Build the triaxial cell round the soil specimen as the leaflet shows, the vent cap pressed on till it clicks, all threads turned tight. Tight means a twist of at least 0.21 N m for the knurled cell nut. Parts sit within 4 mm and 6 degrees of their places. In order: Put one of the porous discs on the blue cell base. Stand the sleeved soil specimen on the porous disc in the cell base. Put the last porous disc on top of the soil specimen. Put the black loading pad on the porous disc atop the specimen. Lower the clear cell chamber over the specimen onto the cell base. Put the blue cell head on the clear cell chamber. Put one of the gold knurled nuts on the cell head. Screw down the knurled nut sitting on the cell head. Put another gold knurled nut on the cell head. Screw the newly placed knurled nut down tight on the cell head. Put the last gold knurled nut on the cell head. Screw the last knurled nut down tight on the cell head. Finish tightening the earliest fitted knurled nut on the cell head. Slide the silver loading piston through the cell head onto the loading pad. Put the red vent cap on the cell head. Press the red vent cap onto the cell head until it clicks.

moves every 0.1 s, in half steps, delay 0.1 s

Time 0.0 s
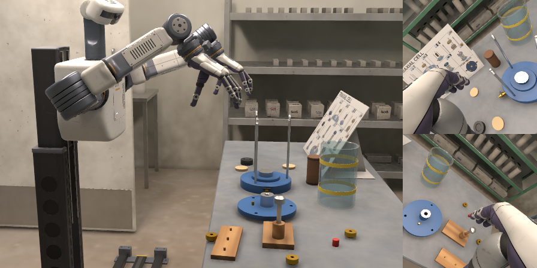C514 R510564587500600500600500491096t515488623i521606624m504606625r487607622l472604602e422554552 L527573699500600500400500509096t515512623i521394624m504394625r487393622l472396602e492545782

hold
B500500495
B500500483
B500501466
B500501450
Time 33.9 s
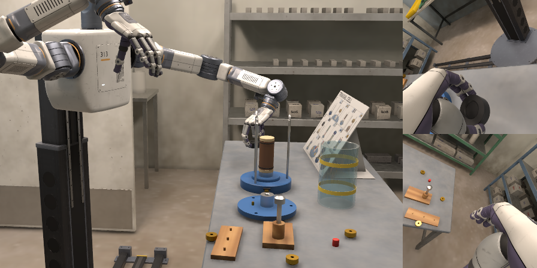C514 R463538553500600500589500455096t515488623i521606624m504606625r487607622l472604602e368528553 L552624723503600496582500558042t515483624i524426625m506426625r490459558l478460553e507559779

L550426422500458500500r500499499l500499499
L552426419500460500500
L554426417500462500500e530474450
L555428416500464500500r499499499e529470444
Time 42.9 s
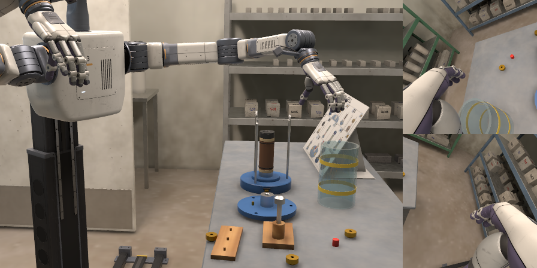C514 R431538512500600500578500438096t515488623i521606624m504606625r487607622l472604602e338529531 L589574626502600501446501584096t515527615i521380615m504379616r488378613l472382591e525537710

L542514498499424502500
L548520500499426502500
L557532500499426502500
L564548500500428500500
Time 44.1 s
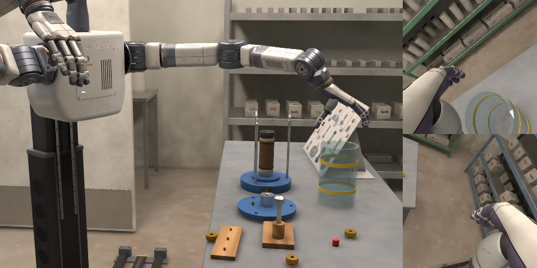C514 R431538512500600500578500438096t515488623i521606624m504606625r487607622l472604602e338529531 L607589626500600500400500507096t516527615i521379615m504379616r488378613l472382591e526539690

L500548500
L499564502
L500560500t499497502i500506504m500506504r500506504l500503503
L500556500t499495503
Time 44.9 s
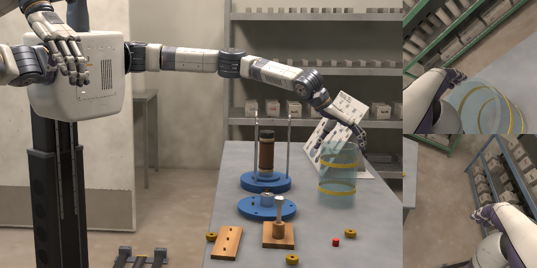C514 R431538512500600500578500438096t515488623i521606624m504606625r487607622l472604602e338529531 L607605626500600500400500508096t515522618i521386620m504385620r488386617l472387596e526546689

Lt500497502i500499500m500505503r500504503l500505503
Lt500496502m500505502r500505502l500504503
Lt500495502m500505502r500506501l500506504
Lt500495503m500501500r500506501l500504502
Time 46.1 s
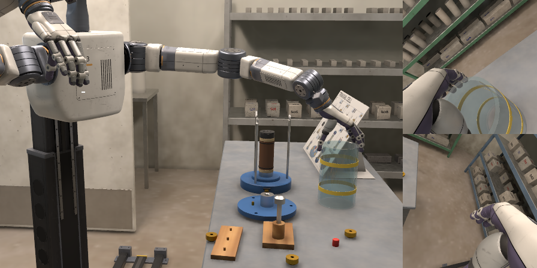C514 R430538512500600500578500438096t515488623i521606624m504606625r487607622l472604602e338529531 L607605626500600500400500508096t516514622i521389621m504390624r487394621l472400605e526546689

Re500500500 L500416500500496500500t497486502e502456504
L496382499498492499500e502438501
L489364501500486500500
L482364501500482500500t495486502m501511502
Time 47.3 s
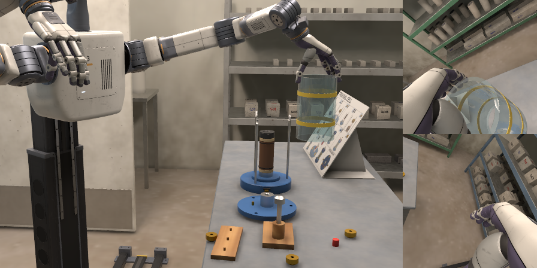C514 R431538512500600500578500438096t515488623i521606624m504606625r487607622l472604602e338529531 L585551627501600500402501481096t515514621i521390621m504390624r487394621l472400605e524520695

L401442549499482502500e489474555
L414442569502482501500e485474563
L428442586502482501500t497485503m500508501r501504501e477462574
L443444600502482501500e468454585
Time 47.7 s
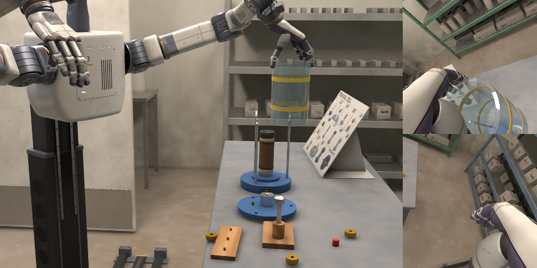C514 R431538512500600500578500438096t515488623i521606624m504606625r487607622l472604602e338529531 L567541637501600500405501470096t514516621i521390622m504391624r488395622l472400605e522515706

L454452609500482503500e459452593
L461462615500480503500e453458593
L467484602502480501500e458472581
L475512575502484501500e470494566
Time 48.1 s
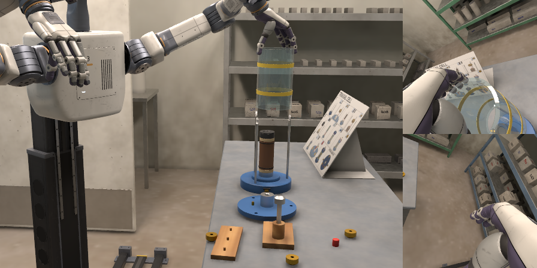C514 R431538512500600500578500438096t515488623i521606624m504606625r487607622l472604602e338529531 L560534654500600500408500460096t514515621i521390622m504391624r487394622l472400604e515507722

L486526543502490501500e487508538
L496520517t499486502m501510501e496508517
hold
hold
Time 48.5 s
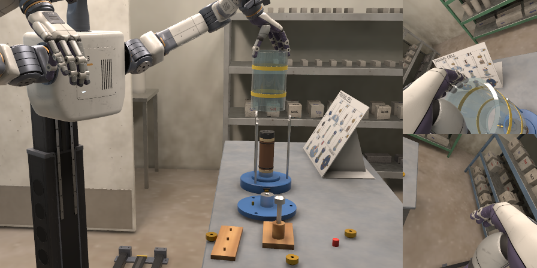C514 R431538512500600500578500438096t515488623i521606624m504606625r487607622l472604602e338529531 L557537665500600500412500453096t514514621i521389622m504391624r487394622l472400604e511507731

hold
hold
hold
L499496502
hold
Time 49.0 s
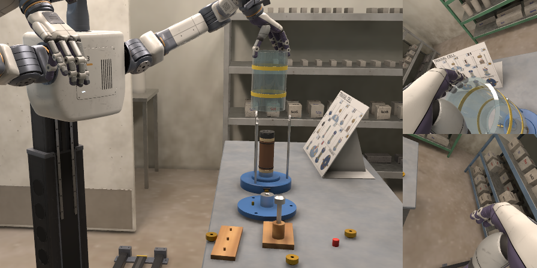C514 R431538512500600500578500438096t515488623i521606624m504606625r487607622l472604602e338529531 L556537665500600500412500453096t515514621i521389622m504391624r488394622l472399604e511507731

L497494500
L497494500
Lt497488503r501506502
hold
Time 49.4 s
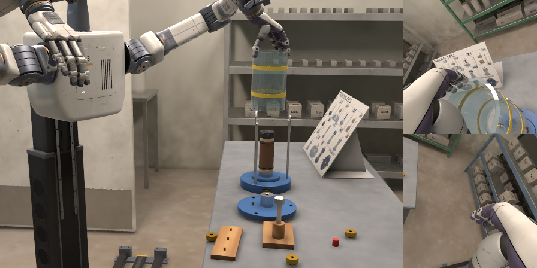C514 R431538512500600500578500438096t515488623i521606624m504606625r487607622l472604602e338529531 L556537665500600500412500453096t515514621i521389622m504391624r488394622l472399604e511507731

L498500499
L497514500t498486503i499509503r501503501
L497536500500498497500
L499562502
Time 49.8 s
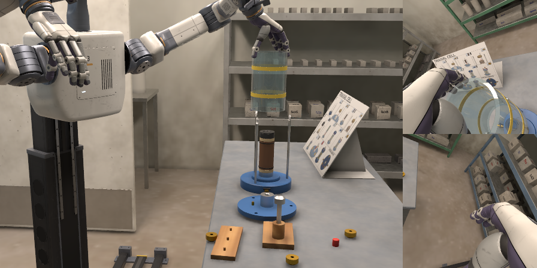C514 R431538512500600500578500438096t515488623i521606624m504606625r487607622l472604602e338529531 L556538665500600500412500453096t514516621i521390622m504391624r488395622l472399604e511507731

L499582502
L500596500e507532511
L498602499e507532511
L498604499e508532506
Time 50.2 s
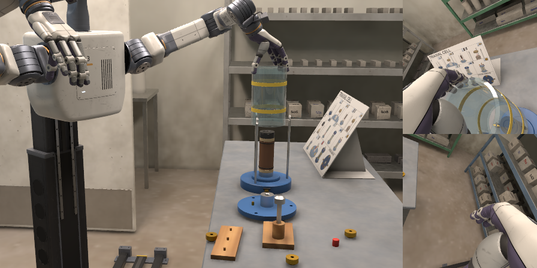C514 R431538512500600500578500438096t515488623i521606624m504606625r487607622l472604602e338529531 L556552665501600500412501452096t514515621i521389622m504391624r488394622l472399604e513513734

L497602500e509532505
L497602500e510530500
L499602502e511530496
L499598502t499488503i498511503m500510502r502505501e510528498
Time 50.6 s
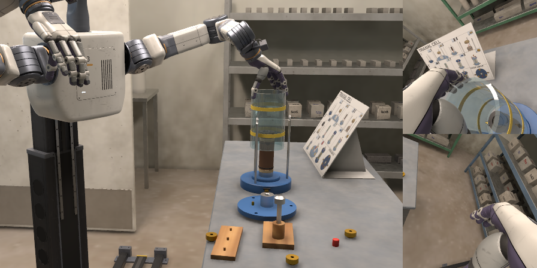C514 R431538512500600500578500438096t515488623i521606624m504606625r487607622l472604602e338529531 L556572665501600500412501452096t514515621i521389622m504391624r488394622l472398604e514519734

L500590500e511534496
L498566499e511534493
L498546499
L498526499
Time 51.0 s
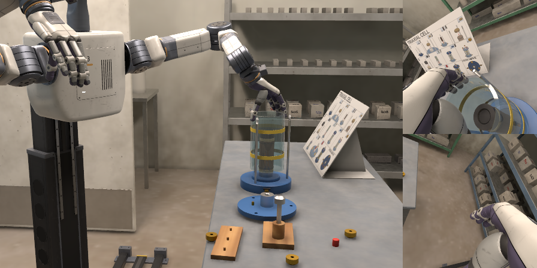C514 R431538512500600500578500438096t515488623i521606624m504606625r487607622l472604602e338529531 L556590665501600500412501452096t515516621i521391622m504391625r488395622l472398604e517526733

L497520500i499508503r501503501
L497518500
L500522500t498490502i499507502m500507501
L500516500t499497501i500503501m500503501r500501500l500499500
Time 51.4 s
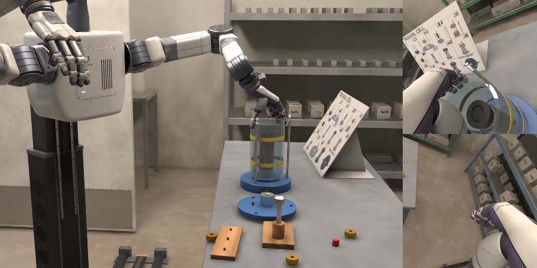C514 R431538512500600500578500438096t515488623i521606624m504606625r487607622l472604602e338529531 L556596665501600500412501452096t515516621i521390622m504391625r488394622l472398604e517528733

L500508500t500502499i500500499m500499499r500499499
Lt500504497i500498498m500498498r500497498l500498499
Lt500505497i500496497m500496497r500495497l500496498
Lt499509494i500488492m500491493r500489493l500487491
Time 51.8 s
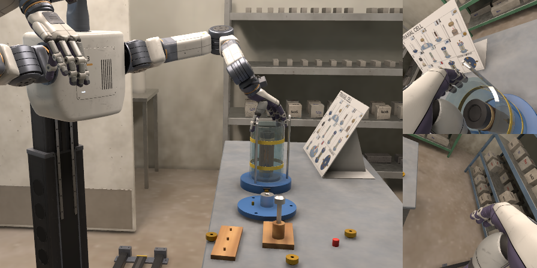C514 R431538512500600500578500438096t515488623i521606624m504606625r487607622l472604602e338529531 L556598665501600500412501452096t516518620i521388620m504389624r488393621l472397603e518529732

Lt500508495i500490494m500489492r500492495
Li500496498m500493495r500491494
Lt500501499i500501501l500495495
Ll500497497
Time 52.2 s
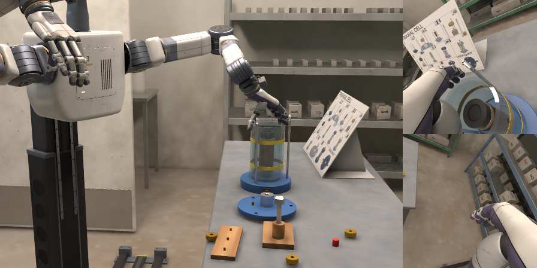C514 R431538512500600500578500438096t515488623i521606624m504606625r487607622l472604602e338529531 L556598665501600500412501452096t515527614i521378614m504379616r487382615l472385595e518529732

L500484500
L500456500
L500424500
L497400500e488470511
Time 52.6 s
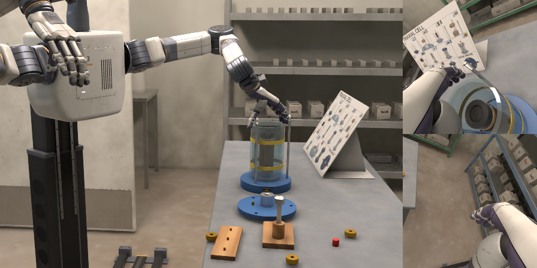C514 R431538512500600500578500438096t515488623i521606624m504606625r487607622l472604602e338529531 L556596665501600500412501452096t515527614i521380615m504379616r487379613l472383592e517528733

L495410481500504500500
L494450447500512500500
L492494411502518501500
L491518390502520501500
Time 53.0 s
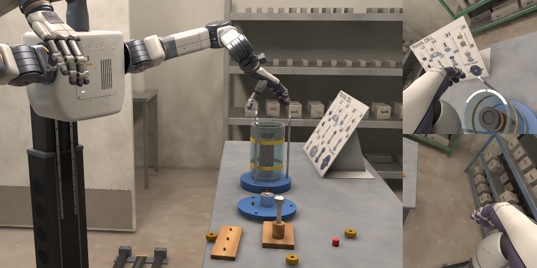C514 R430538513500600500578500438096t515488623i521606624m504606625r487607622l472604602e338529531 L555579662502600500411501454096t515527614i521380615m504379616r487379613l472382592e517523732

L490528384500522503500e526484403
L487532385499524502500e522490405
L488536388498524499500e518496407
L488542390498526499500e516508407
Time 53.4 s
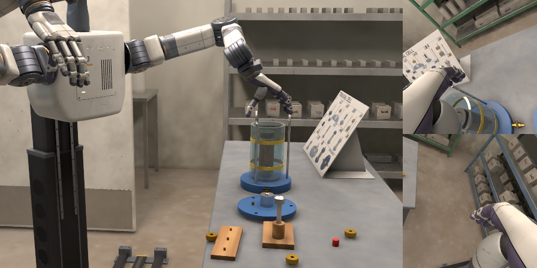C514 R431538512500600500578500438096t515488623i521606624m504606625r487607622l472604602e338529531 L554584641500600500405500467096t515527614i521380615m504379616r487379613l472382592e522520714

L490552394500528500500e512516415
L491562400499530502500e508522419
L490574410499528502500
L492584424500526500500
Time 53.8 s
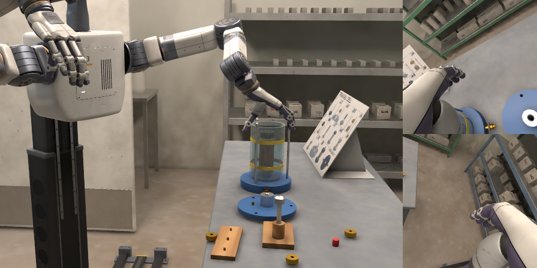C514 R431538512500600500578500438096t515488623i521606624m504606625r487607622l472604602e338529531 L552591623500600501402500482096t515527614i521380615m504379616r487379613l472382592e524522697

L494596441500524500500
L497606456498524499500
L499602476497520500500e503548474
L500586490498514499500
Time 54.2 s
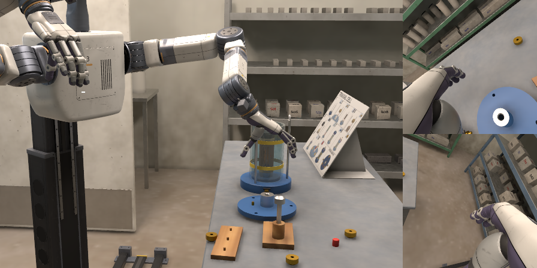C514 R430538512500600500578500438096t515488623i521606624m504606625r487607622l472604602e338529531 L550610608500600501400500501096t515527614i521380615m504379616r487379613l472382592e525531686

L501558498
L497532500500502500500
hold
hold
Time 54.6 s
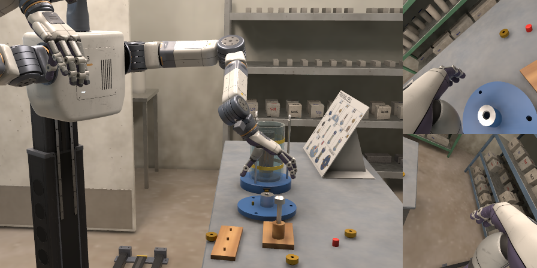C514 R431538512500600500578500438096t515488623i521606624m504606625r487607622l472604602e338529531 L550623607500600500400500508096t515527614i521380615m504379616r487379613l472382592e525537683

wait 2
Lt500499501i500502502m500501501r500501501
Lt501495504i501506505m501505503r499518504l500508506
Lt502490507i502510507m502510507r500562494l503541515
Lt499487507i502511506m502513507r502575468l506571497
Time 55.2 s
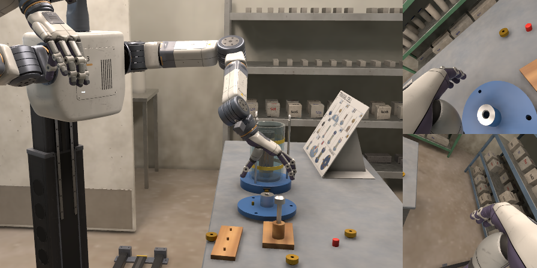C514 R431538512500600500578500438096t515488623i521606624m504606625r487607622l472604602e338529531 L550623607500600500400500508096t515524617i522383618m504381618r487391616l472387596e525537684

Lt500490505i501510505m502510506r503556451l507567465
Lt499494502m501506503r502521460l505536457
Lr501504485l502509472
Lr501500498
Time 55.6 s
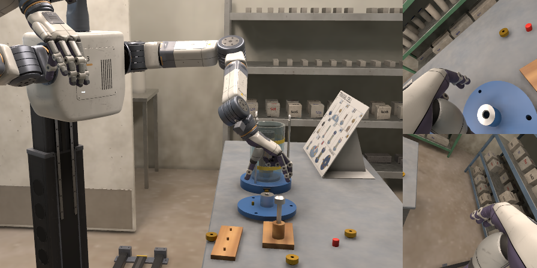C514 R431538512500600500578500438096t515488623i521606624m504606625r487607622l472604602e338529531 L550623607500600500400500508096t515513623i523394624m506393625r489459572l479461571e525537684

Lr500500498l501500498
Lr500500498l501500498
Lr500500498
Lr500500498l500500498
L500502500t500488502i500509501m500507500l500499498
L500510500t500483502i500514501m500512500
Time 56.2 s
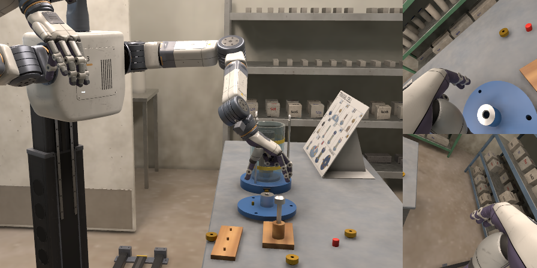C514 R431538512500600500578500438096t515488623i521606624m504606625r487607622l472604602e338529531 L550623607500600500400500508096t515512623i523395625m506394625r490460567l479461561e525537684

L502518501t500484501i501513500m500512500
L502524501t500489500i501511500m500512500
L500524500t500496500i500510500m500512500
L500526500t500494500i500505500m500511500
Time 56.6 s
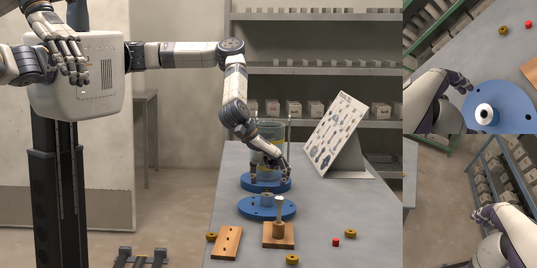C514 R431538512500600500578500438096t515488623i521606624m504606625r487607622l472604602e338529531 L550626607500600500400500508071t515494625i524411625m506407625r490460566l479461560e525539683

L500526500498500499500i500504500m500505500
L502524501
L500524500t501486499i499509500m500506499r500500498l500500498
L500524500t500495500i500503500m500503500r500500499l500500499
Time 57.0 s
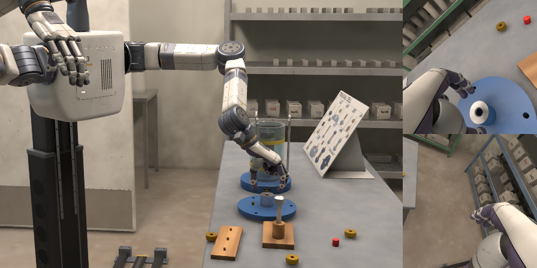C514 R431538512500600500578500438096t515488623i521606624m504606625r487607622l472604602e338529531 L550630607500600500400500508057t515489625i524417626m506417625r490460566l479461560e525542682

L500526500t501487498i499507499m500508499r500500498l500500498e498510493
Re500500500 L500526500t500507500i500496500m500498501r500500501l500500501e498508490
L500524500t500498500i500505500m500504500
L500526500t499503500m500504500
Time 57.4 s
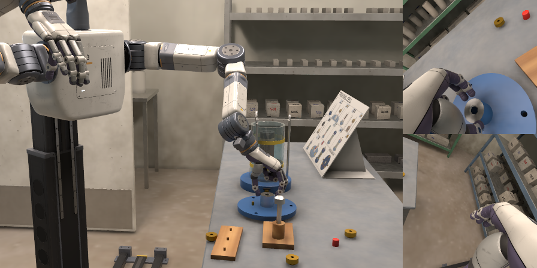C514 R431538512500600500578500438096t515488623i521606624m504606625r487607622l472604602e338528531 L550636607500600500400500508045t516482624i523422625m506422625r490460565l479461559e525544681

L501520498t500501500i500505500m500505500
L500514500i500505500m500505500
L500506500i500505500m500504500
Li500505500m500505500
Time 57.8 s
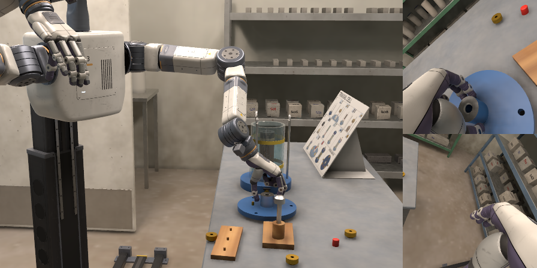C514 R431538512500600500578500438096t515488623i521606624m504606625r487607622l472604602e338529531 L550639607500600500400500508041t515483624i523427625m506427625r490460566l479461559e525546680

Li500505500m500505500
Li501500500m500505500
Lt500494500i500503499m500502499
Lt501481497i499509497m500507497r500500498l500500498
Lt502469491i498515495m499513494r500500497
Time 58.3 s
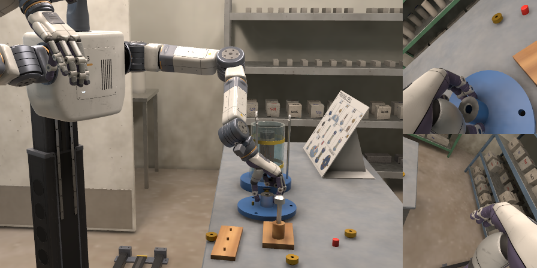C514 R431538512500600500578500438096t515488623i521606624m504606625r487607622l472604602e338529531 L550639607500600500400500508035t515481624i524432625m506431625r490460566l479461559e525547680

Lt503469490i498516495m499515494l501500497
Li498517495r500500497
Lt503468489i497519494m500517493r500500497l501499498
Li497520494l501499498
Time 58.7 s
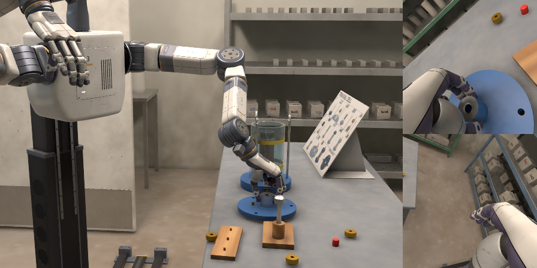C514 R431538512500600500578500438096t515488623i521606624m504606625r487607622l472604602e338529531 L550639607500600500400500508031t515478624i524432625m505432625r490460563l479461557e525547680

Lt503467488m500518493r500500497l500500498
Ll500500498
hold
Lt504466488r500499498l500499498
Lt503470490i497518494m499516494r500499498l500499498
Lt503474492i498515495m500513495
Lr500499499l500499499
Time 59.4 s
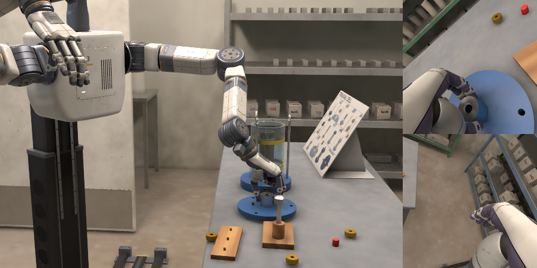C514 R431538512500600500578500438096t515488623i521606624m504606625r487607622l472604602e338529531 L550639607500600500400500508031t515478624i524433625m506432625r490459557l478459552e525547680

L500486500l500499499
L500462500t503472492i497516495m499514495r499499499
L500432500t503470491i497518495m499515494r499499499
L501402498t503466488i497519494m499517493e504442524
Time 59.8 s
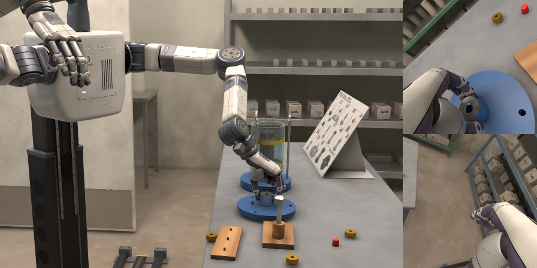C514 R431538512500600500578500438096t515488623i521606624m504606625r487607622l472604602e338529531 L550639607499600500400499508031t515479624i524433625m506433625r490458557l478458551e525546680

L498386499498502499500t506464486i497522492m500515493e502432522
L496388502t503480491i498512496m500511497r500499500
L500386500502502501500t502485494i498512496
L502410501t498513507i502496503m501495506r500502510l501503509
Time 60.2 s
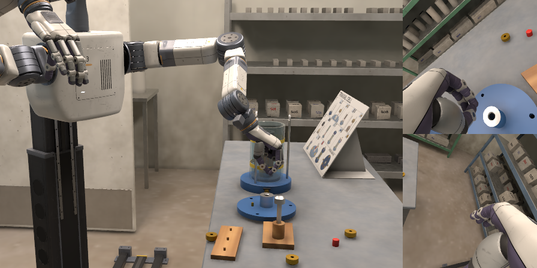C514 R430538512500600500578500438096t515488623i521606624m504606625r487607622l472604602e338529531 L550616607501600499400501508000t517453617i522446623m506449619r490457556l478458551e525535685

L502448501t498511507i502498503m500496506
Lt499507505i502499502m500498504r500502508
Lt499500502i501503501m500503501
Lt500495501i500506500
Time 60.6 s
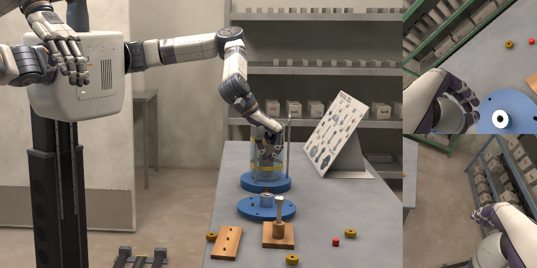C514 R430538512500600500578500438096t515488623i521606624m504606625r487607622l472604602e338529531 L550607607500600500400500509002t515462624i524444626m506447625r490460566l479461560e525529688

L500502500500498500500t500501500i500501500m500495500
L498510499500482500500t500516500i500484500m500482500
L498524496500462500500t500528499i501469500m500473500
L497538495500440500500i500475500m500477500
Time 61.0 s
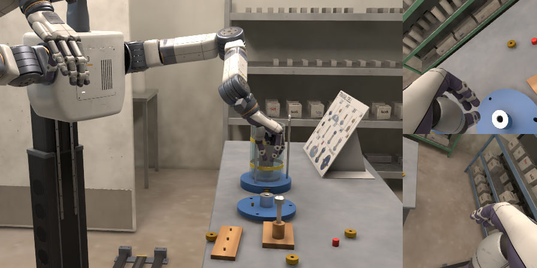C514 R431538512500600500578500438096t515488623i521606624m504606625r487607622l472604602e338529531 L550608607500600500400500502015t515468625i524439626m506437625r490460566l479461560e525530687

L498546493500428500500t500515500i499486499m500486500e489536422
L498548496500420500500e484538421
L498546496500420500500e480540422
L497546500500436500500
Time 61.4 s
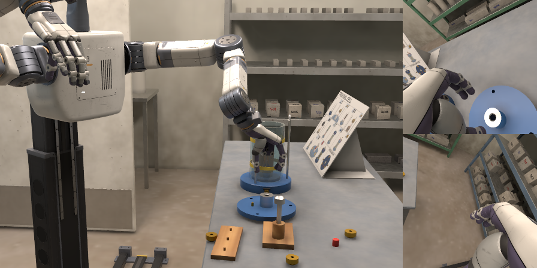C514 R431538512500600500578500438096t515488623i521606624m504606625r487607622l472604602e338529531 L550616606500600499410500457055t515488625i523419625m506419625r490460566l479461560e523536674

L498548499500458500500
L502536501502478501500
L502520501
hold
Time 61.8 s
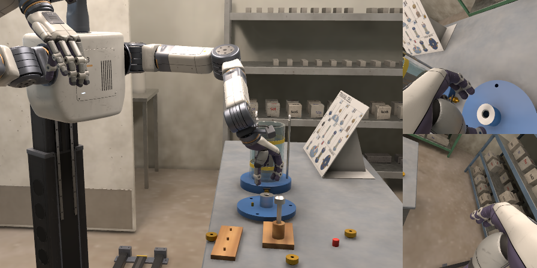C514 R431538512500600500578500438096t515488623i521606624m504606625r487607622l472604602e339529531 L550624606500600500424500435055t515489625i523419625m506419625r490460566l479461560e520543666

hold
hold
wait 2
L501500498
L501500498
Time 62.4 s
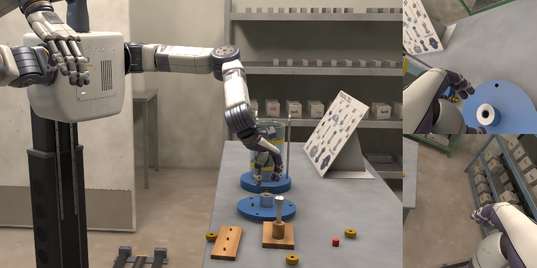C514 R431538512500600500578500438096t515488623i521606624m504606625r487607622l472604602e339529531 L550624606499600500424500435055t515489625i523419625m506419625r490460566l479461560e520544665

hold
hold
L500524500
L500548500500502497500
L499564502
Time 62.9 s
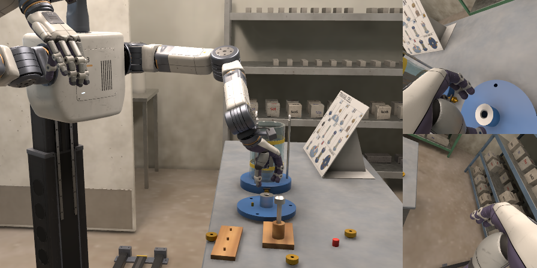C514 R430538512500600500578500438096t515488623i521606624m504606625r487607622l472604602e339529531 L550626606500600500424500435055t515489625i523418625m506419625r490460566l479461560e520545665

L500560500t500494500i500505500m500505500
L500554500
L498548499t500494500i500505500m500505500
L500530500t500495500i500505500m500505500e493514489
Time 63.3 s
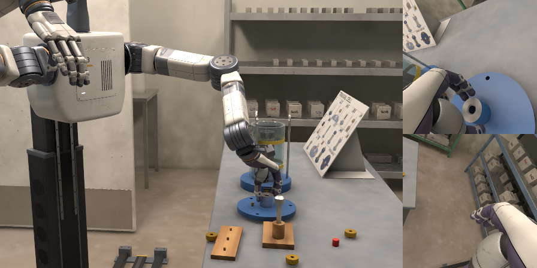C514 R431538512500600500578500438096t515488623i521606624m504606625r487607622l472604602e339529531 L550637606501600500424500435048t515485625i523422625m506422625r490460566l479461560e519552663

Lt500496500i500505500m500505500
L500502500t500495500i500505500m500505500
Lt500495500i500505500m500505500
Lt500495500i500505500m500505500
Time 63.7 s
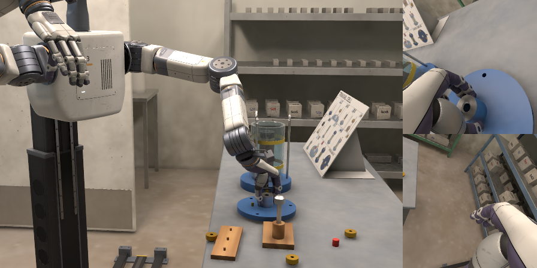C514 R431538512500600500578500438096t515488623i521606624m504606625r487607622l472604602e338529531 L550640606501600500424500435037t515480625i523428625m506428625r490460566l479461560e518553662

Lt500500499i500502500m500500499
Lt501485496i500507498m500507497r500500499l500500499
Lt503470490i499513496m499513495r500500497l500500497
Lt504460484i498519494m499519493l501500497
Lr500500497
Lt505462485i497519494r500500497l501499497
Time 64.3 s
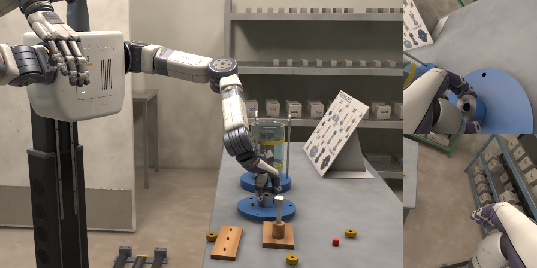C514 R431538512500600500578500438096t515488623i521606624m504606625r487607622l472604602e338529531 L550641606501600500424500435031t515476624i524431625m506431625r490460564l478461558e518554662

hold
Lr500500497
Lr500499497l500500498
hold
Lr500499497l500500498
